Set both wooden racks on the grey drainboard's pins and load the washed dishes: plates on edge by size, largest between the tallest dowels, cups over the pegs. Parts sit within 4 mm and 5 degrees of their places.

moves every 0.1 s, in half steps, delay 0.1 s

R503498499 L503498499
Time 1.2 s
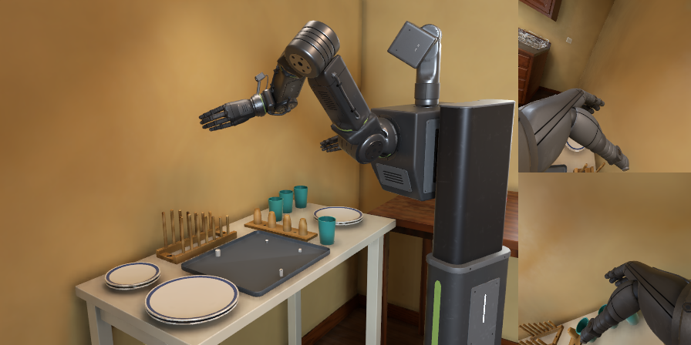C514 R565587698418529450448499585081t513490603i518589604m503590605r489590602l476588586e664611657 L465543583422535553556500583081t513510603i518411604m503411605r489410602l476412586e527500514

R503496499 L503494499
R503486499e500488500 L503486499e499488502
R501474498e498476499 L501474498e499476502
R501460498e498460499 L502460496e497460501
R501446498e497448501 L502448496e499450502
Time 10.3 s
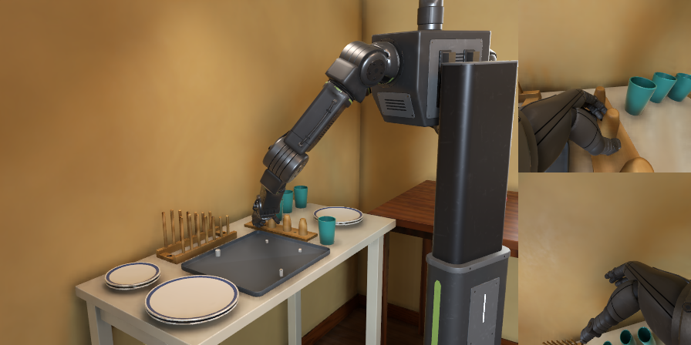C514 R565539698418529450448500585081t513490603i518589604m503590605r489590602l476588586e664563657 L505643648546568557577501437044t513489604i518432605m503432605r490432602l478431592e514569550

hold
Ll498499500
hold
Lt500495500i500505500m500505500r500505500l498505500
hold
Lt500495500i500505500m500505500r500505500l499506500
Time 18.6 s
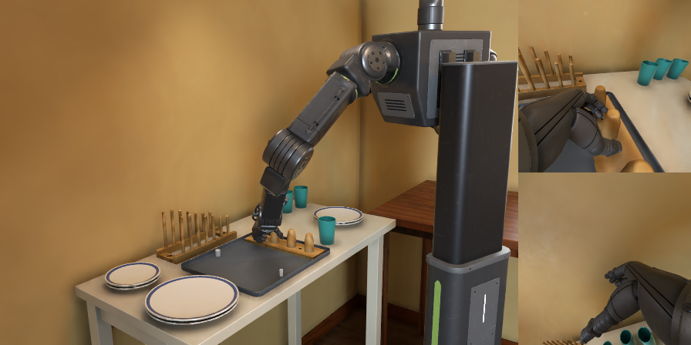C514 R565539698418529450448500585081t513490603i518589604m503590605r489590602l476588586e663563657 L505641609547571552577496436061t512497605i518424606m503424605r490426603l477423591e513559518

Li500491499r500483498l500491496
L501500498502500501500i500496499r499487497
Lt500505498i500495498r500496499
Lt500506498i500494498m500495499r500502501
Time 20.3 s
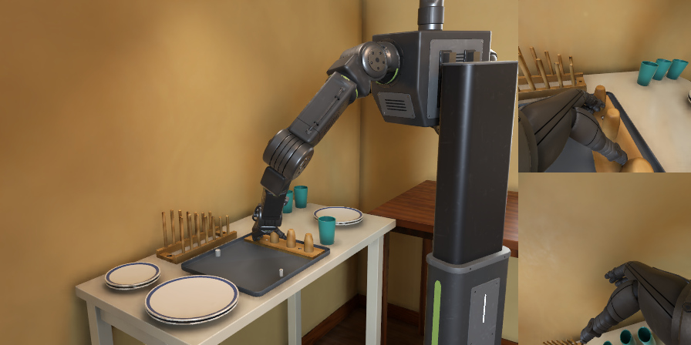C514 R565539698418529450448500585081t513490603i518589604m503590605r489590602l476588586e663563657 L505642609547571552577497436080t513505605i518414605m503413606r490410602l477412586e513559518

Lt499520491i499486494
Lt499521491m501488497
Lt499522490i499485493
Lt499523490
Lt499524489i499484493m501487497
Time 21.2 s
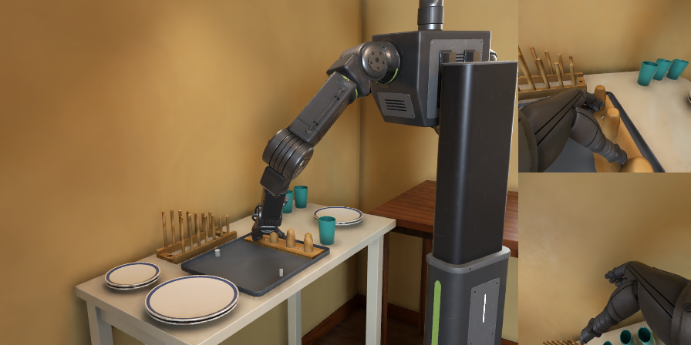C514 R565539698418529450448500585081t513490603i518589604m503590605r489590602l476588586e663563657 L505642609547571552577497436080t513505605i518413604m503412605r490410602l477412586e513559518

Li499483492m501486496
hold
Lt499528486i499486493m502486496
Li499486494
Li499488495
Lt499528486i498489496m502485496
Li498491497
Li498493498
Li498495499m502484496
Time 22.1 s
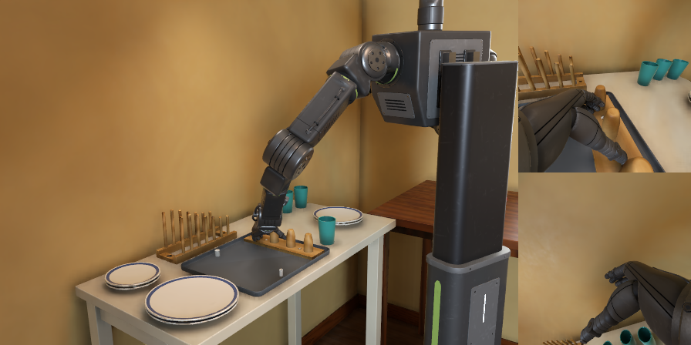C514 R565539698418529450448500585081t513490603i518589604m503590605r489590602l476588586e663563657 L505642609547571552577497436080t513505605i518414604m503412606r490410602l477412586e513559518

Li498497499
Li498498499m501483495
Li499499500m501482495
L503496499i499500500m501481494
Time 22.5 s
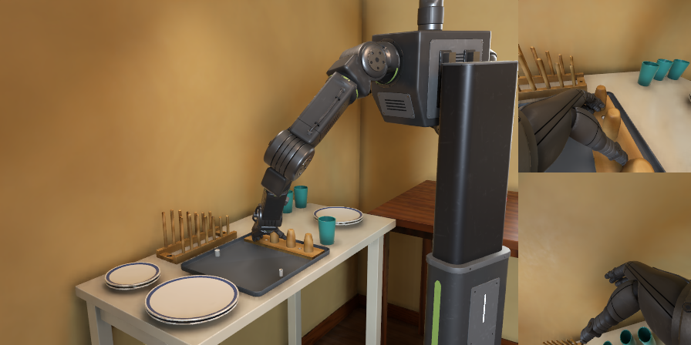C514 R565539698418529450448500585081t513490603i518589604m503590605r489590602l476588586e663563657 L505642609546571553577497436080t514506605i516415604m504413606r490410602l477412586e514559518

L504492500i500501501
L504484500i500502501m500479494
L504464500i501502501
L503444499497504501500i501499500m500477493
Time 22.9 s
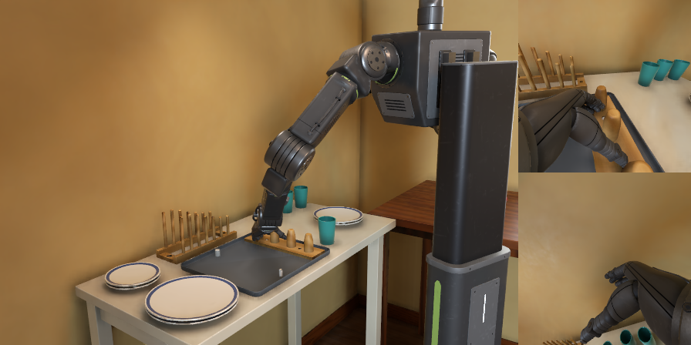C514 R564539698418529450448500585081t513490603i518589604m503590605r489590602l476588586e663563657 L505641609546571553577497436080t512508604i516417606m504415606r490410602l477412586e514559517

L497418501494506508500i501495499
L489398500488510517500t500506497i501492498m500501500
L475380502478514530500t500489506m500514505e477442463
L459372504468518543500t500485507m500516505e459428479
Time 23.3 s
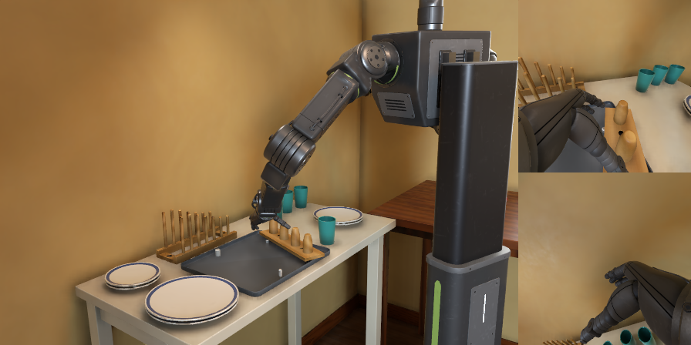C514 R565539698418529450448500585081t513490603i518589604m503590605r489590602l476588586e663563657 L504628609544576548575499434081t513525597i517412605m504397601r490410602l477412586e513553510

L433384507456518555500t500488505e440424506
L406406509447518564500e433430533
L378438509441514568500e440458556
L356464508436508570500
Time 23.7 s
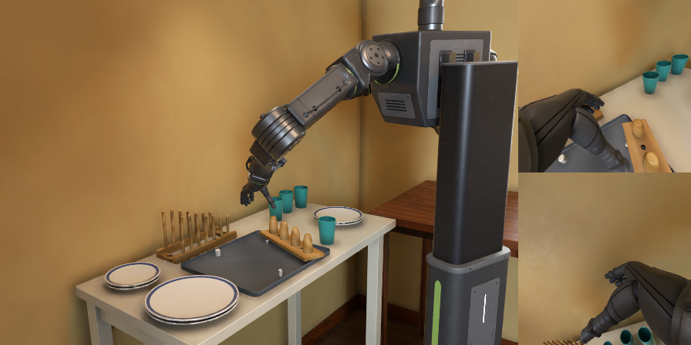C514 R565539698418529450448500585081t513490603i518589604m503590605r489590602l476588586e663563657 L492612609522595524568503427081t512511603i518411604m504410605r490410602l477412586e503542513

L344484507434500569500
L339494507433492567500
L345506510432486564500
L357518511434480560500
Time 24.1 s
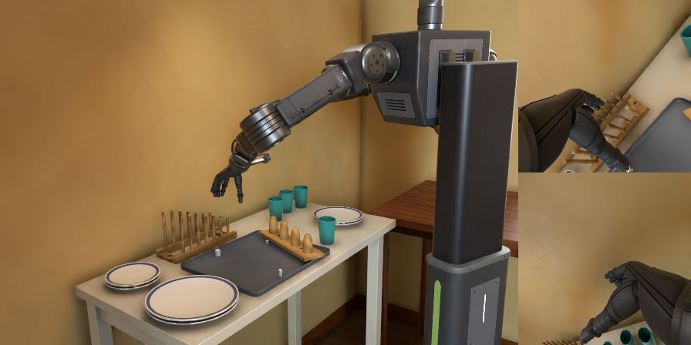C514 R565539698418529450448500585081t513490603i518589604m503590605r489590602l476588586e664563657 L466609609485598488567502426081t512511603i518411604m504410605r490410602l477412586e500548527

L383538511441478555500
L413550509448478547500
L451544507466484533500
hold
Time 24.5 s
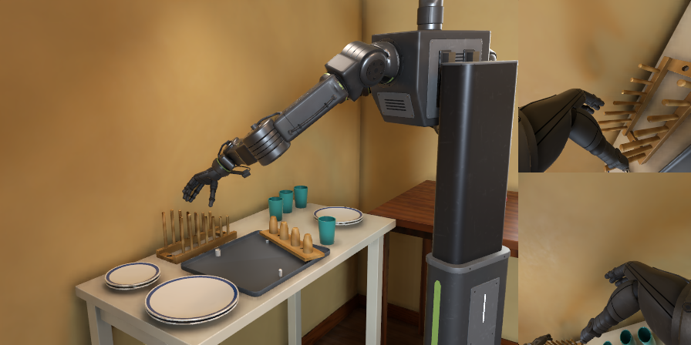C514 R564539698418529450448500585081t513490603i518589604m503590605r489590602l476588586e664563657 L445615610462581456576499435081t512511603i518411604m504410605r490410602l477412586e503558546

hold
hold
hold
hold
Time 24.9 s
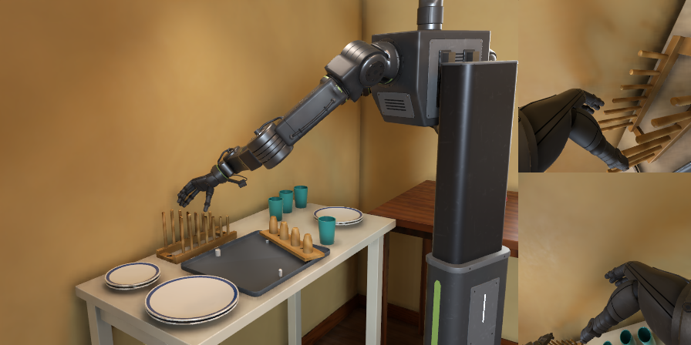C514 R565539698418529450448499585081t513490603i518589604m503590605r489590602l476588586e664563657 L444616610459577451577500436081t512511603i518411604m504410605r490410602l477412586e504559548

L502500501
hold
hold
hold
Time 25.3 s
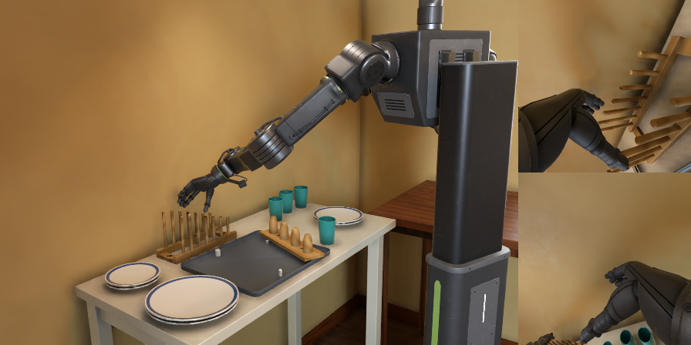C514 R565539698418529450448500585081t513490603i518589604m503590605r489590602l476588586e664563657 L444617610459577451577500436081t512511603i518411604m504410605r490410602l477412586e504559549

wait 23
Lt500504499i500495498m500498499r500499499
Lt500511495i500488494m500492496r500494497l499498499
Lt499516491i500484490m500488493r500487492l499494496
Lt499516489i500485489m500483488r500485491l498487490
Lt498510491i500489491r500486489l499487488
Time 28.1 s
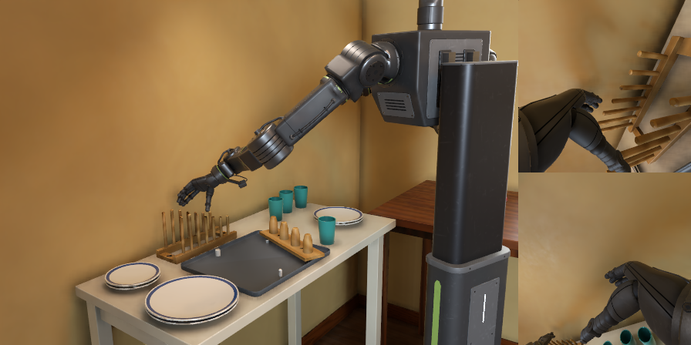C514 R565539698418529450448500585081t513490603i518589604m503590605r489590602l476588586e664563657 L444617610459577451577500436081t512523597i518398597m504401600r489402597l476408583e504559549

Lt499506494m500491493r500490492
Li500498497
Ll499497496
L503504499t502497503i500507505m500505504r500505504l501504504
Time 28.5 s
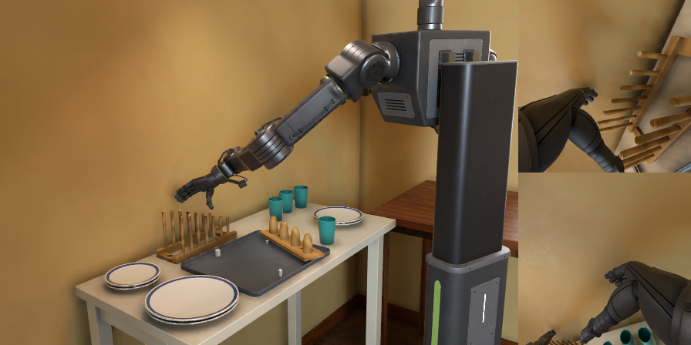C514 R565539698418529450448500585081t513490603i518589604m503590605r489590602l476588586e664563657 L444617610459577451577500436081t511531590i518390590m504389591r489389588l475399574e504559549

L502520501t502491507i500510508m500506504r500511508
L502538501t501490508m500506505r500506504
L502552501498502499500m500506504r500505504
L502558501t500501500m500505504r500503502
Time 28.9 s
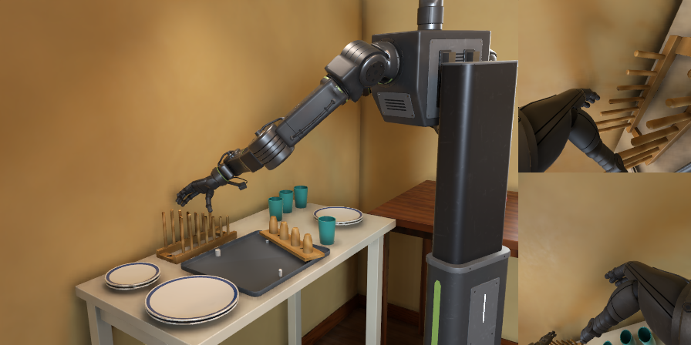C514 R565539698418529450448500585081t513490603i518589604m503590605r489590602l476588586e664563657 L444621610459577451577500436081t512523596i518399597m504395596r489397594l477403579e505561551

L503556499t500501499i500501501m500504503
L503550499t500500499
L503532499t500499500
L503516499t500495502i500504501m500503500
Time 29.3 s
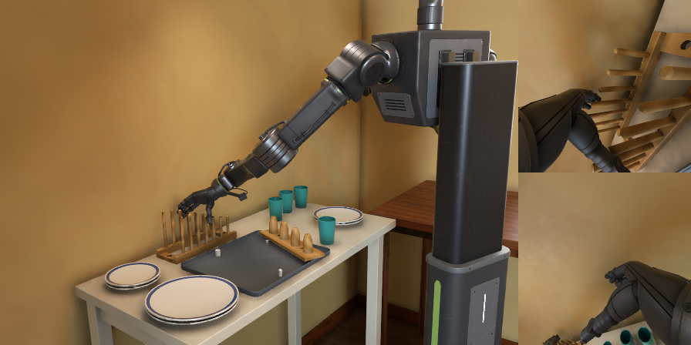C514 R565539698418529450448500585081t513490603i518589604m503590605r489590602l476588586e664563657 L443630611459576450576499436081t512522597i518401598m504400600r490400596l477403579e508563555

Lt500499501i500501500m500501500
Lt500499501i500499500
Lm500499500
Lt498501500i501503502m500503503
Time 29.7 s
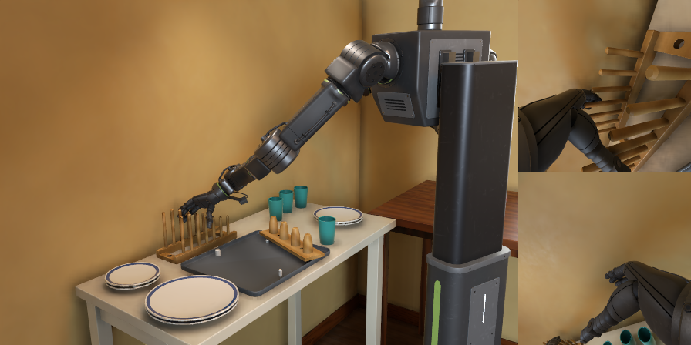C514 R565539698418529450448500585081t513490603i518589604m503590605r489590602l476588586e664563657 L444631611459576450576499436081t512520598i518401599m504401600r490400596l477403579e508564555

Lt494497502i501507503m499506502
Lt494490504i501508503m499508502
Lt494491504i500508503m499508502
Lt497486504i500508502m500508501
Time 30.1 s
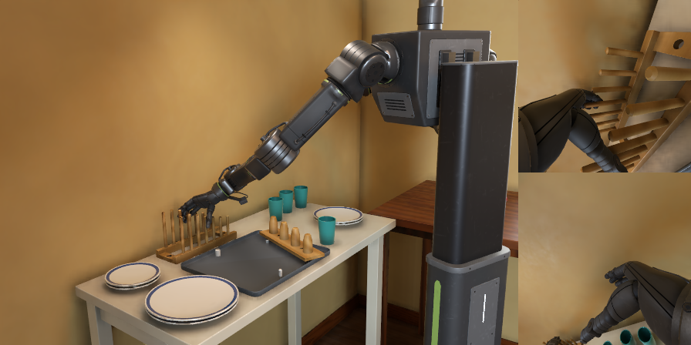C514 R565539698418529450448500585081t513490603i518589604m503590605r489590602l476588586e664563657 L444631611459577451576500436081t507516600i519406601m503409602r490400596l477403579e508564555

Lt496483504m500508501
Lt496480504m500508501
Lt496480503m500508501
Lt497481503i501507503
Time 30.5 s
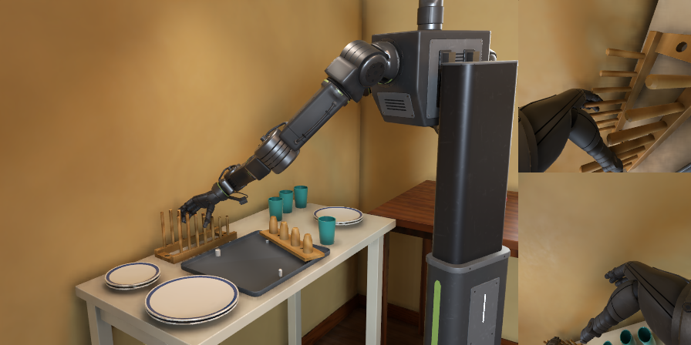C514 R565539698418529450448500585081t513490603i518589604m503590605r489590602l476588586e664563657 L444631611459577450577500436081t504508602i519407601m503415603r490400596l477403579e508564555

L503498499500500500500t499484502m501507500
hold
hold
hold
L501480498
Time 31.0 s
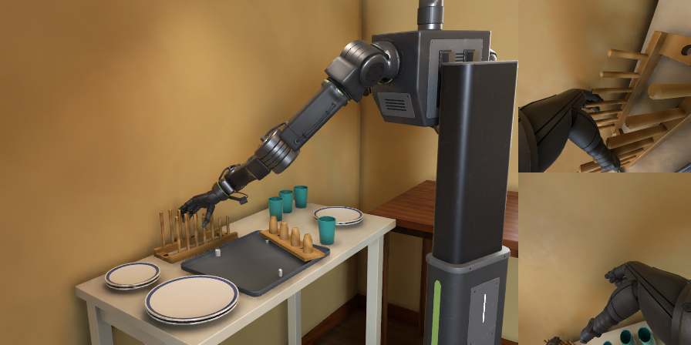C514 R565539698418529450448500585081t513490603i518589604m503590605r489590602l476588586e664563657 L444631611459577451577500436081t502507602i520407601m504416602r490400596l477403579e508564555

L501460498
L501438498
L503430499
L503442499
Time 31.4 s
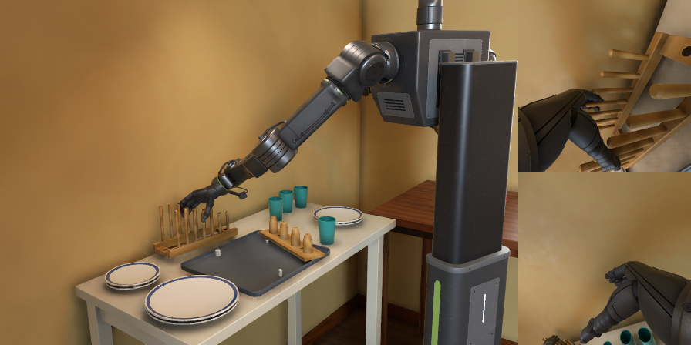C514 R564539698418529450448500585081t513490603i518589604m503590605r489590602l476588586e664563657 L444624611459577451577500436081t503507602i520407601m504416602r489400596l477403579e506562551

hold
hold
hold
hold
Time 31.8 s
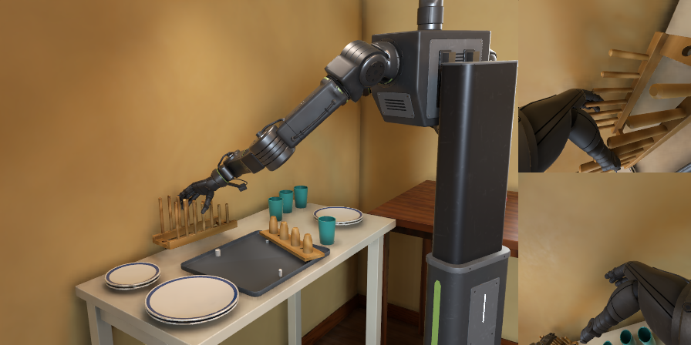C514 R565539698418529450448500585081t513490603i518589604m503590605r489590602l476588586e664563657 L443620611459577450577500436081t503507602i520407601m504416602r489400596l477403579e505560550

hold
L505480478502510501500e485482465
L507466455502520501500e476464426
L506464424502536501500e468438385
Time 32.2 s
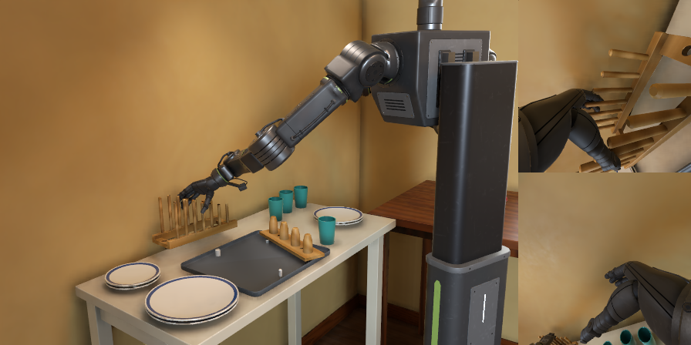C514 R565539698418529450448500585081t513490603i518589604m503590605r489590602l476588586e664563657 L444618609457577453574500433081t503507602i520407601m504416602r489400596l477403579e503558545

L503474400500550500500e467414367
L500486386500562500500
L505492382500568500500
L518494385500570500500
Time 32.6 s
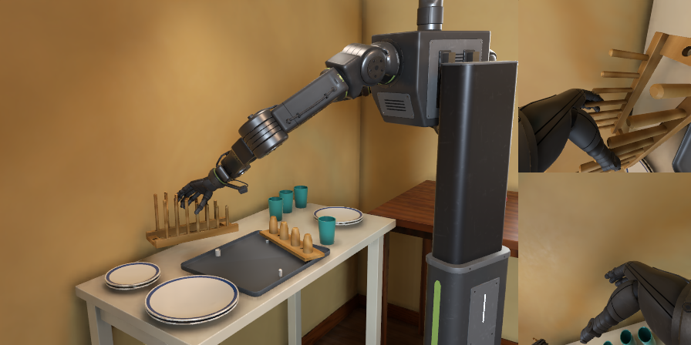C514 R565539698418529450448500585081t513490603i518589604m503590605r489590602l476588586e664563657 L443615592444576468551501414081t503507602i520407601m504416602r489400596l477403579e499543524

L535494393500570500500
L557496403500572500500
L576498413499572497500
L594500430497574497500
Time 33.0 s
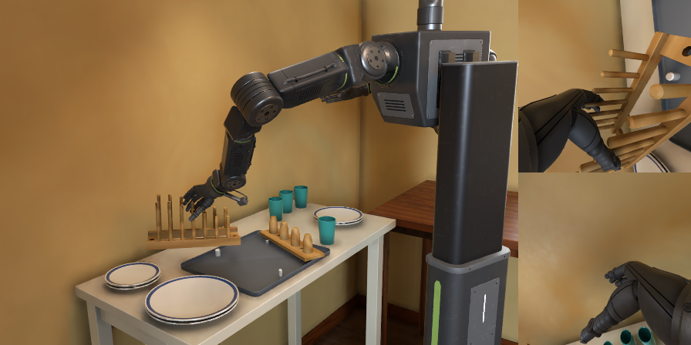C514 R564539698418529450448500585081t513490603i518589604m503590605r489590602l476588586e663563657 L449614577434575492515502401081t503507602i520407601m504416602r489400596l477403579e495521515

L604502448498574495500
L612502469498574495500
L617502484500572496500
L618504496500568496500
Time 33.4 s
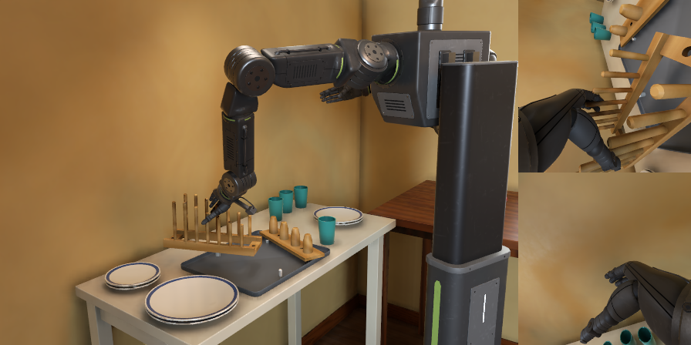C514 R564539698418529450448500585081t513490603i518589604m503590605r489590602l476588586e663563657 L465615571438576517475501403081t503507602i520407601m504416602r489400596l477403579e492509519

L612512500499564497500
L595526498499552497500
L575540494501538498500
L549534493501522498500
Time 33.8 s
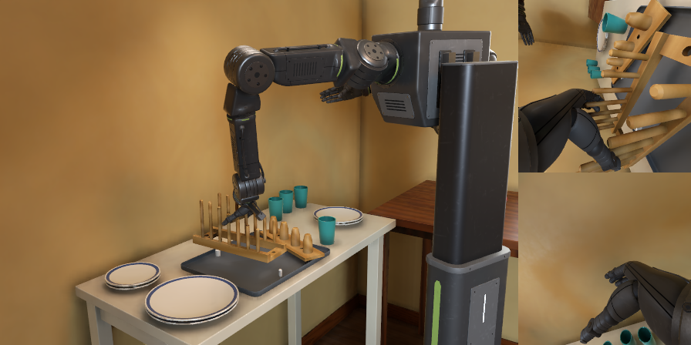C514 R565539698418529450448500585081t513490603i518589604m503590605r489590602l476588586e663563657 L481618572446577535447501415081t503507602i520407601m504416602r489400596l477403579e493512518

L527520494
L512506497
L505500498500502500500
hold
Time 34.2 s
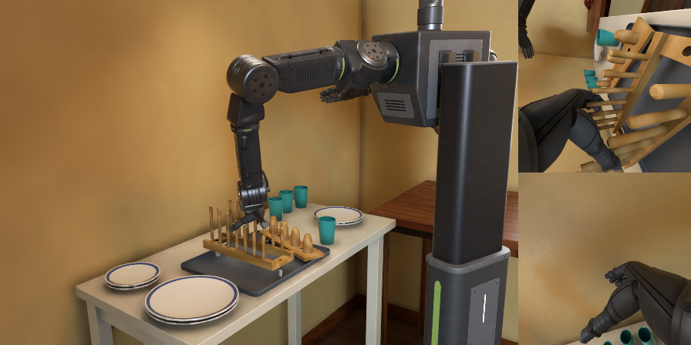C514 R564539698418529450448500585081t513490603i518589604m503590605r489590602l476588586e663563657 L484621571449577538443502418081t503507602i520407601m504416602r489400596l477403579e494515516

hold
hold
L503506499498500499500
L503516499
L503522499
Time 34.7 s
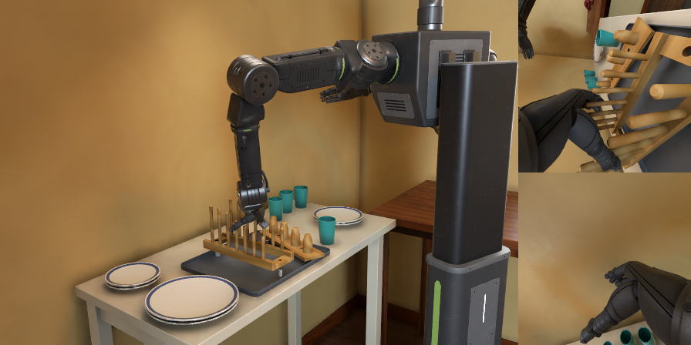C514 R564539698418529450448500585081t513490603i518589604m503590605r489590602l476588586e663563657 L484622571449577537442501418081t503507602i520407601m504416602r489400596l477403579e495516515

L503522499
L503522497
L505524498
L505526498
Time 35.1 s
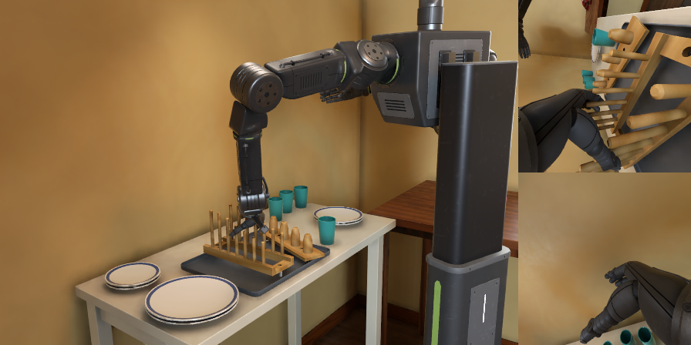C514 R564539698418529450448500585081t513490603i518589604m503590605r489590602l476588586e663563657 L484626571449578537442501418081t503507602i520407602m504416602r489400596l477403579e497522512

L503528497
L503520497
hold
L503502499
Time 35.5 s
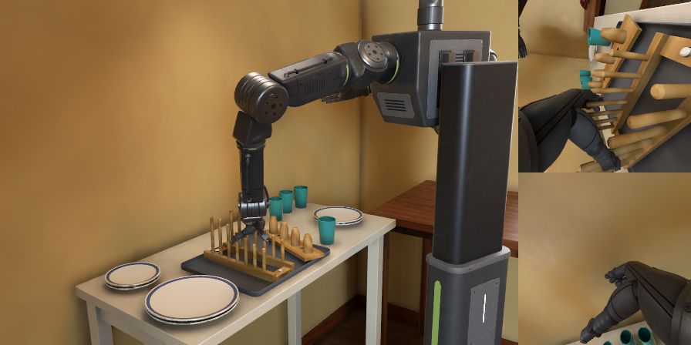C514 R564539698418529450448500585081t513490603i518589604m503590605r489590602l476588586e663563657 L484630571449577537443501418081t503507602i520407602m504416602r489400596l477403579e499526510

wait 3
Lt500493501i500503501m500503500
Lt501500500i501500500m500501500
L503498499501500503500t500501499i500499499m500499500r500499499l500499499
L503494499502500505500t500501499i500498499m500498500r500498498l500498498
L505484498509500510500t500502499i500498498m500498500r500497498l500497497
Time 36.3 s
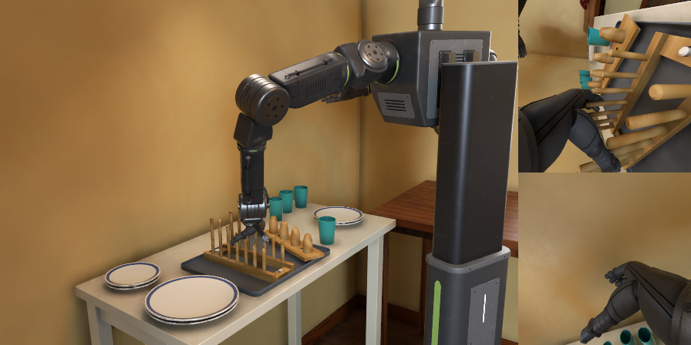C514 R565539698418529450448500585081t513490603i518589604m503590605r489590602l476588586e663563657 L484631571449577537443501418081t502509601i520406601m504415602r489400596l477403579e499526510

L506474496514500517500t500503499i500497498m500497500r500496498l499496497
L507462494522500525500t503510497i499492495m500490499r500493495l499495495
L507456494527500532500t506510496i499493496m500485496r500495496
L507452494530500535500t505508498i498496498m500489496r500498499l500499499
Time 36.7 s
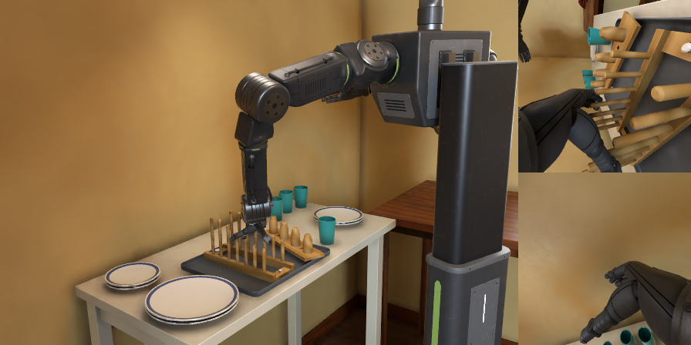C514 R565539698418529450448500585081t513490603i518589604m503590605r489590602l476588586e663563657 L485626571442569543442502418081t504515599i519400597m504407602r489394592l476399575e499525509

L507450494531500538500t506503500i499501501m500495498r500502502l500502502
L508450492531500538500t505501500i499503502r500504503l501503503
L508450492532498536500m500501501r500505503l501503503
L507452494530500535500r500504503l501503503
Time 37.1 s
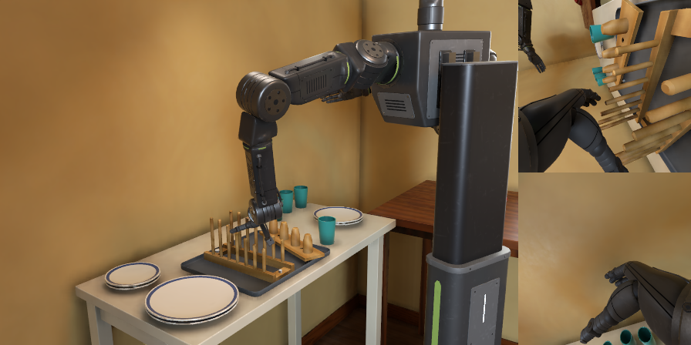C514 R565539698418529450448500585081t513490603i518589604m503590605r489590602l476588586e663563657 L485618570430548553442505419081t511520598i518400597m504399599r489395593l476400576e500525508

L509454495529500533500t501500500r500504503l500502502
L506466496522500525500
hold
L503492499
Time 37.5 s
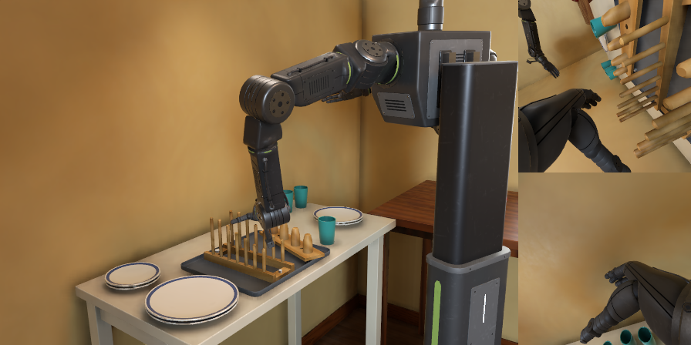C514 R565539698418529450448500585081t513490603i518589604m503590605r489590602l476588586e663563657 L486611570424528559441507420081t512520598i518401598m504400600r489400596l476403579e502526506

hold
hold
hold
B500500501
B497501507
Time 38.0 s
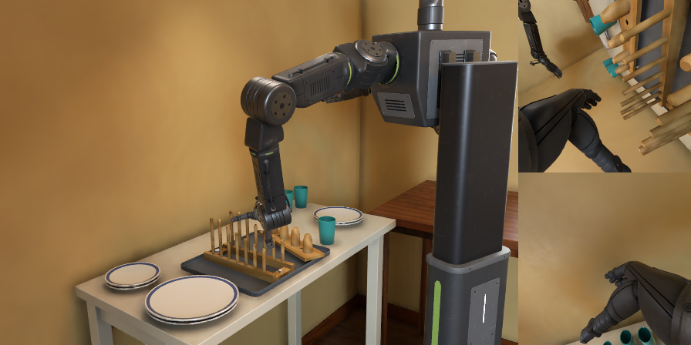C514 R565539698418529450448500585081t513490603i518589604m503590605r489590602l476588586e663563657 L486610570423526559441507420081t512520598i518401598m504400600r489400596l476403579e502527506

B492503518
B486506532
B481508546
B475509557
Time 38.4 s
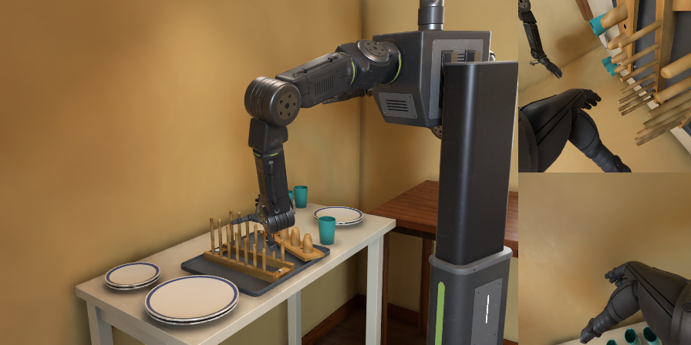C514 R557539691422529445443500582081t513490603i518589604m503590605r489590602l476588586e656563655 L486610558420526554446507416081t512520598i518401598m504400600r489400596l476403579e508527491

B471511567
B468512574
B467512579
B465512580
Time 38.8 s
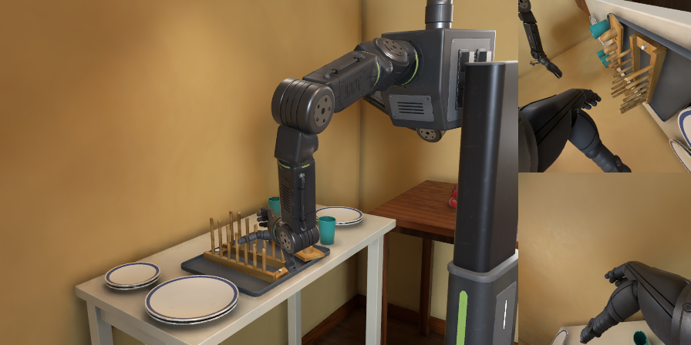C514 R535539663434529431428500569081t513490603i518589604m503590605r489590602l476588586e639563648 L491610519411526537463507407081t512520598i518401598m504400600r489400596l476403579e527527458

B465512580
B467512577
B470511572
B473510563
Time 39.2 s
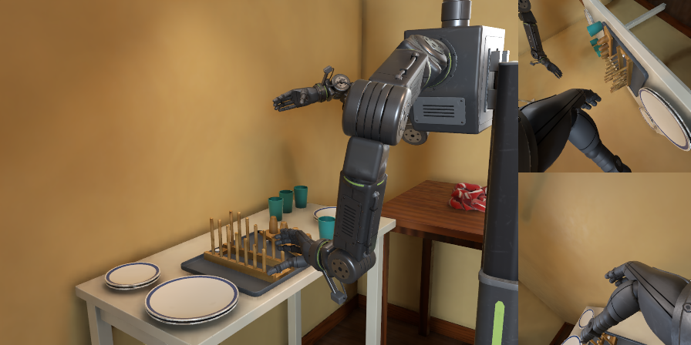C514 R518539628451529418414499551081t513490603i518589604m503590605r489590602l476588586e622563637 L507610478405526517485507401081t512520598i518401598m504400600r489400596l476403579e555527426

B477508553
B482507542
B488505529
B494503514
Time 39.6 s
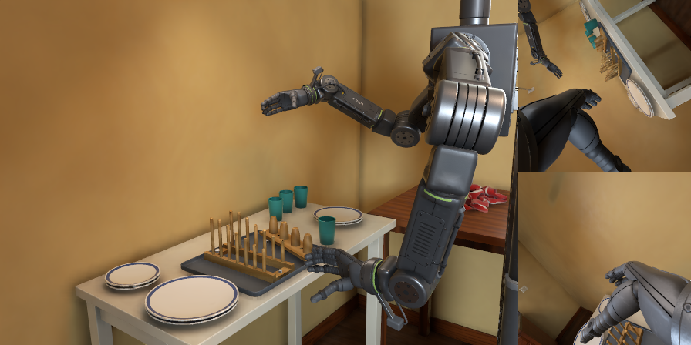C514 R511539604463529412408499539081t513490603i518589604m503590605r489590602l476588586e614563628 L522610454403526503499507400081t512520598i518401598m504400600r489400596l476403579e574527411

hold
hold
hold
hold
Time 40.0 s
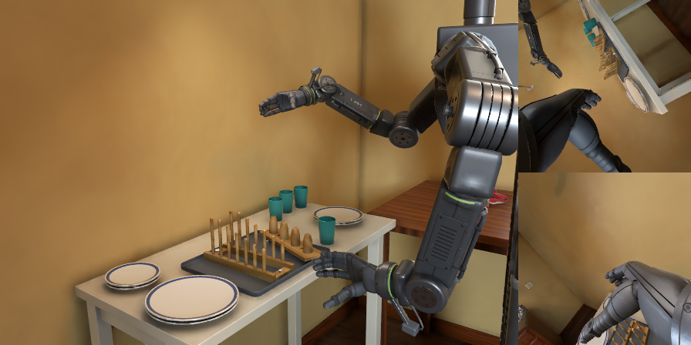C514 R510539602464529411407500538081t513490603i518589604m503590605r489590602l476588586e614563628 L523610452403526502500507400081t512520598i518401598m504400600r489400596l476403579e575527411

hold
hold
hold
hold
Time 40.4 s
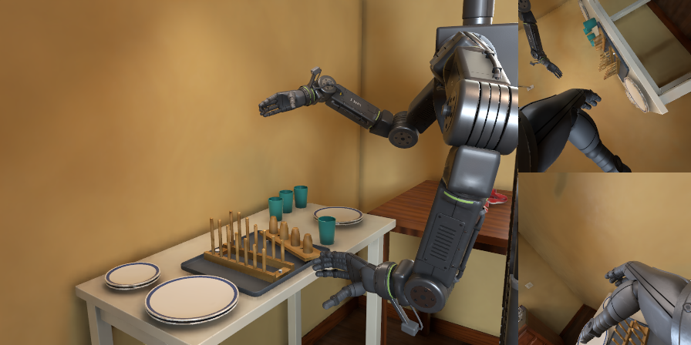C514 R510539602464529411407499538081t513490603i518589604m503590605r489590602l476588586e614563628 L523610452403526502500507400081t512520598i518401598m504400600r489400596l476403579e575527411

R505480509478502499500t500501500i500499500m500499500r500499500l500499500 L494494493499480506500
R505462513458504497500t500506501i500494501m500493500r500493500l500495503 L488488484500458511500
R495452515434506495500t500511501i500488501m500488500r500488500l500492504 L481482474500436515500
R479456517422506494500t500515501i500486501m500488500r500488500 L477478468500424515500
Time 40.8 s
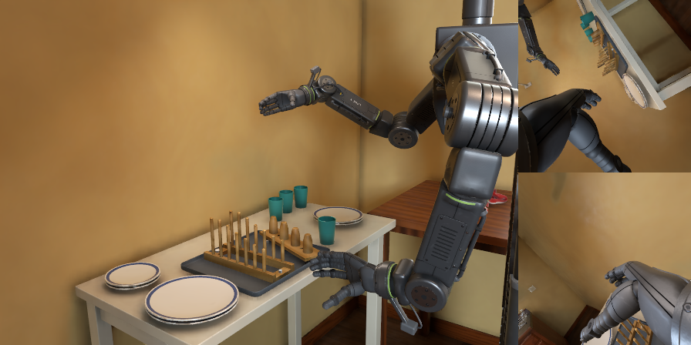C514 R510535603463518409408505538079t513493604i518585605m503586605r490586602l476585587e614564627 L521609450403523490512507401081t512520598i518401598m504400600r489400596l476403579e577529410

R454472519411506493500t500513500i500488500m500488500r500488500l501493503 L472476465501414512500
R430488519407506493500t500511500i500490500m500489500r500489500l501492502 L466476463504410506500e560556507
R413502518403506492500t500511500i500495500m500496500r500493500l500491502 L465474460509408495500e576562512
R406506515403506492500t500503500i500499500m500499500r500499500l500496501e431502434 L464472458515410487500e588570519
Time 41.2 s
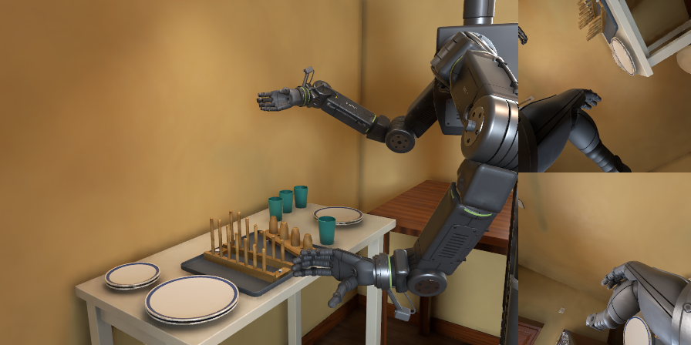C514 R502529606460476411409527533049t513509605i518570606m503571605r490571602l477575591e606567618 L517606443417517447555510417081t512520598i518401598m504400600r489400596l476403579e586537411

R405508512403504492500t500504500i500498500m500498500r500499500l500497500e433488448 L465468456526414476500e580564522
R405508512404502490500t501517497i500490499m500493499l500498500e433476459 L466466454534422469500e561558525
R403506516404502490500t500499500i500499500m500498500r500498500l500499500e424468449 L465464451545432463500e524530515
R406506515404500490500m500499500l500499500e421464436 L463464451554442458500
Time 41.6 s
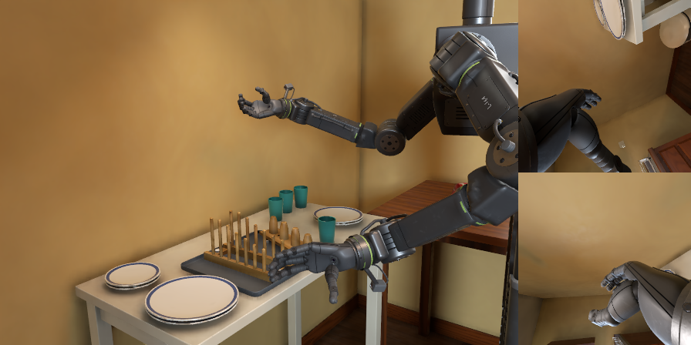C514 R487529609458436436411544514033t513520604i518564605m503567605r490569602l477570592e595564609 L511601435453535419588509453081t513520598i518401598m504400600r489400596l476403579e597545414

R423506510404498490500 L461464450563454456500
R449506501405496493500 L464464449570466457500e482460481
R495502496405496493500 L466464448579480461500e508476488
R537500490404496494500 L470462449585492468500e521496498
